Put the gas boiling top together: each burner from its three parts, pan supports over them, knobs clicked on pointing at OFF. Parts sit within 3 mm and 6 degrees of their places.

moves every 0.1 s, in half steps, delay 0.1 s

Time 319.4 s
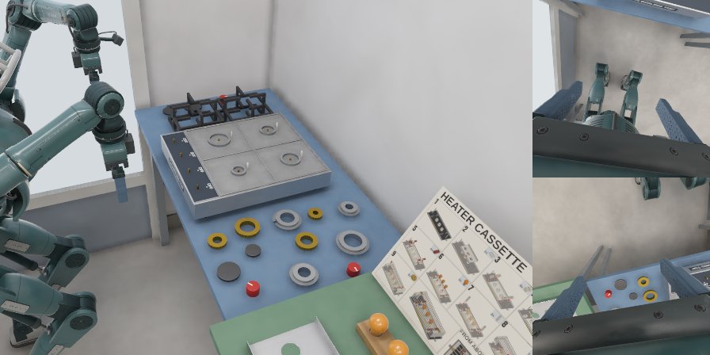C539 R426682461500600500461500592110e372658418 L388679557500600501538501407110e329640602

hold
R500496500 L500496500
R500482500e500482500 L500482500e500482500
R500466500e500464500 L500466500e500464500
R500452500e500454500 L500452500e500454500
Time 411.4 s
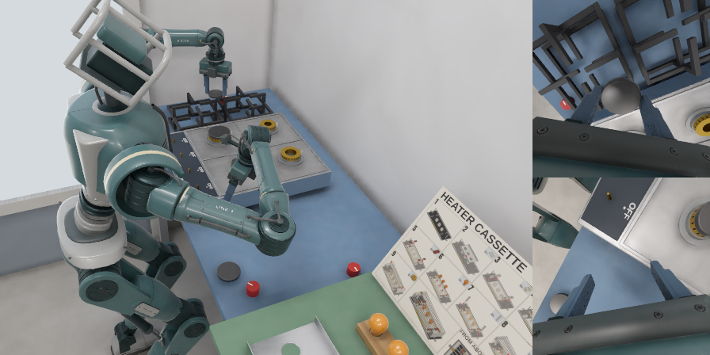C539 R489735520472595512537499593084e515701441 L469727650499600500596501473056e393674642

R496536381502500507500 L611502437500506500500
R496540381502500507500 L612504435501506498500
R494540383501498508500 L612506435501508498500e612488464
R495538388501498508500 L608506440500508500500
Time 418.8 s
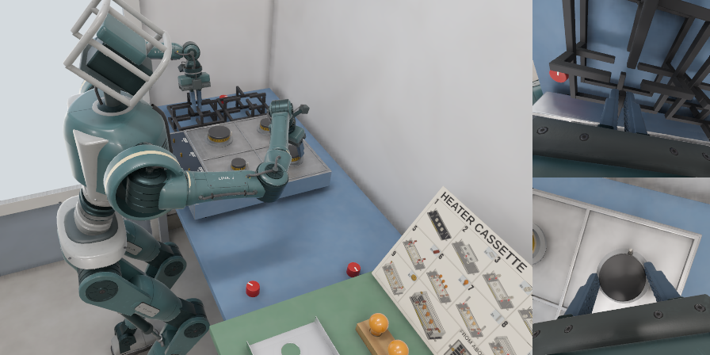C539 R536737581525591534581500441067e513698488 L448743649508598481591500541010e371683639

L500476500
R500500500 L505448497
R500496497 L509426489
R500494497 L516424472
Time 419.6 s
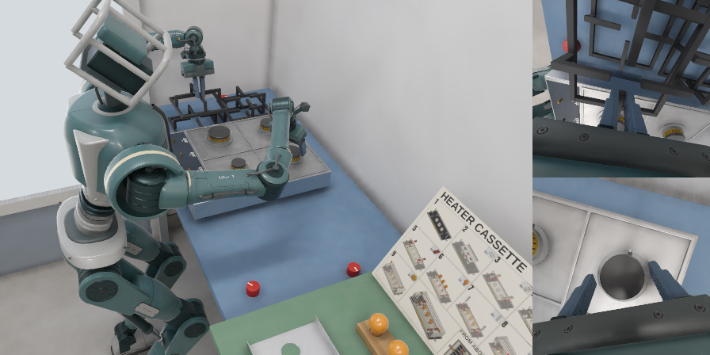C539 R536734580524591533581500441079e513697488 L454724639509598481591500541010e373681639

R479474407488506508500 L535468430
R473486380487508510500 L537470429
R469500369485508511500 L537476429
R467512365486508514500 L538480427
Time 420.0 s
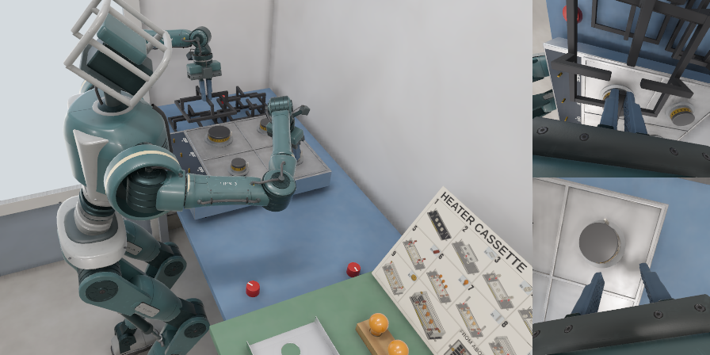C539 R531729561520595525578500437054e517695476 L461719624509598481591500541010e380677641

R467518365484508516500 L538482427500502500500
R466522367484508516500 L536486426e551472501
R466522369484506513500 L537492429500500500500e554470498
R468524368486506514500 L536498433
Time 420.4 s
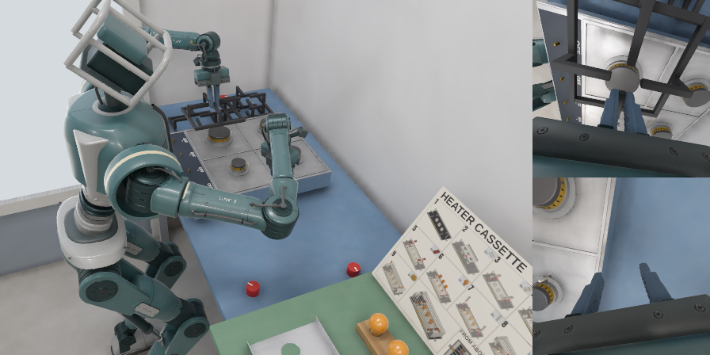C539 R525733533512598514574500433054e518697455 L469717608509598480591500540010e391672642

R466524367484508516500 L532506438
R466526367484508516500 L522510456
R466528369486508514500 L512512476
R466528369486508514500 L504506493
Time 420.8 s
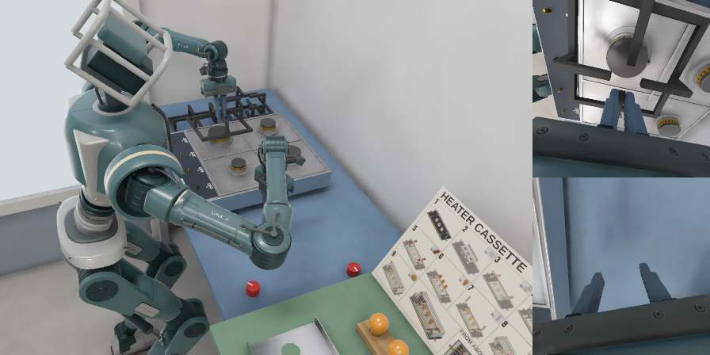C539 R518738505504600504570500429054e513698433 L475719597509598480591500541010e401669641

R466528369487508515500
R466530369487508515500
R466530369487506515500
R467528375487506515500
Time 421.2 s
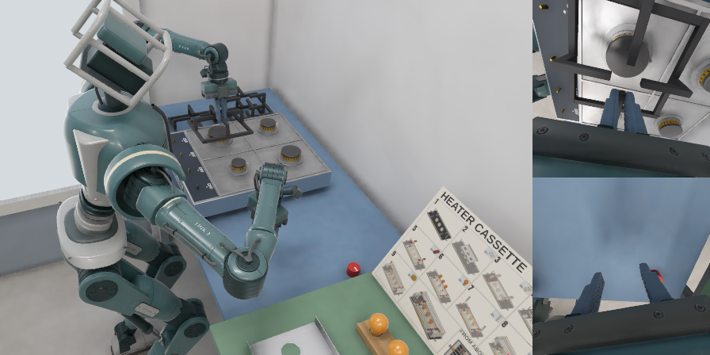C539 R511744478494600495566500425054e501696411 L475720596509598480591500541010e402669641

R469526385488506514500
R477520413489506509500
R485514443494504508500
R494506474
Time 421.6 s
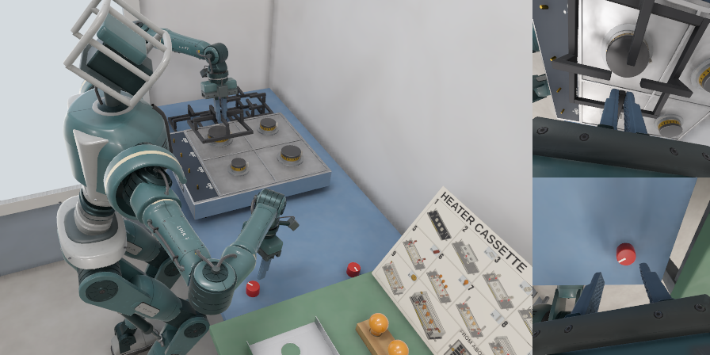C539 R506749457485598488563500422054e485689396 L475720596509598480591500541010e402669641

hold
hold
R500500500
L499496502
L498506506
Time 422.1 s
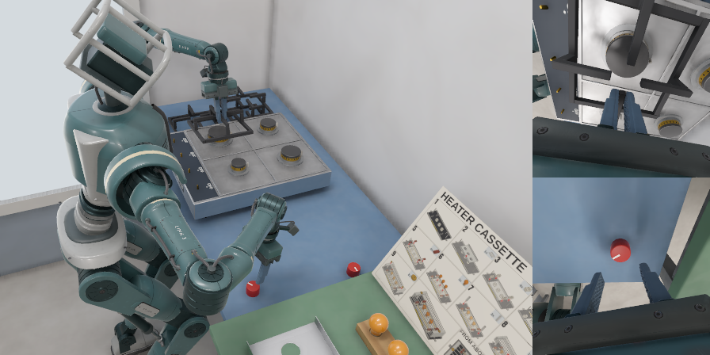C539 R505749455483598487562500422054e483688394 L475720596509598480591500541010e402669641

L495518512503500500500
L497524510504500498500
L498522506
L499518502501498498500
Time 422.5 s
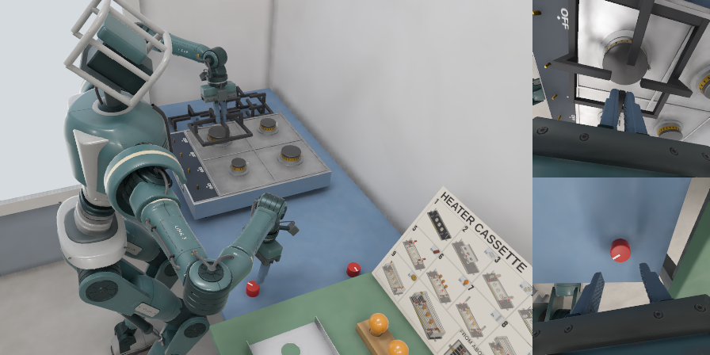C539 R505749455483598487562500422054e483688394 L475725598510598481591498540010e401671641

L500514500
L500510500501500498500
L500508500
L494506498503500500500
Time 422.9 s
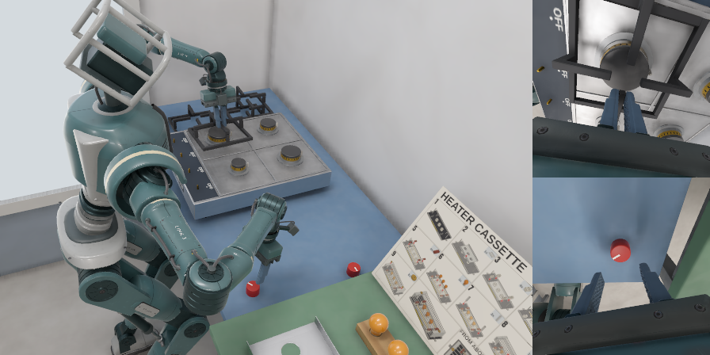C539 R505749455483598487562500422054e483688394 L475729598511598481591497541010e400673642

L491504498506500502500
L494510498512500508500
L500516497514500512500
L503518497512500510500
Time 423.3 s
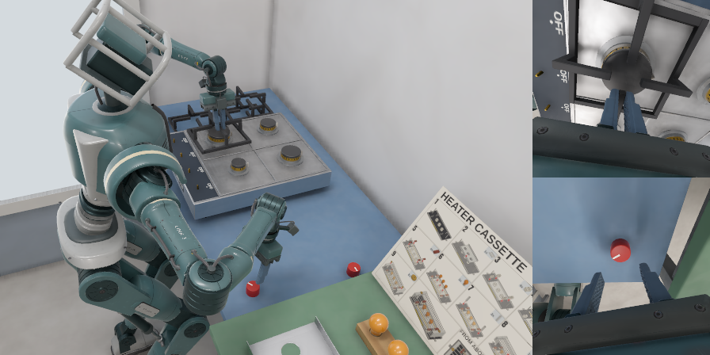C539 R505749455483598487562500422054e483688394 L474732598508599487591498541010e402673642

L501512498509500508500e525490495
L501506498507498504500e515492497
L503504500
hold
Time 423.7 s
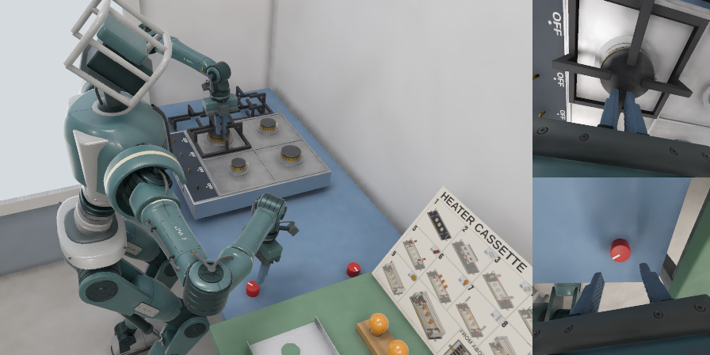C539 R505749455483598487562500422054e483688394 L475735597503600493591500541010e408671640

L502498501499500502500
hold
hold
L499502502500500500515
